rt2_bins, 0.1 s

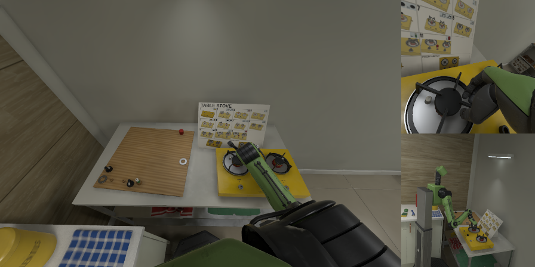R 391 -351 961, 6 11 -99, 29 -95 -9, 19, tips 15 30 124, 24 64 125, 6 63 125, -10 40 66. Base. Head -18 48. Camera 125 -25 1585, 64 -21 -74, -31 -95 0

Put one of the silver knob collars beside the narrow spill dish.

0 128 128 132 123 130 141 204 128 127 128 128 128 128 128 128 128 128 128 128 128 128 128 128 128
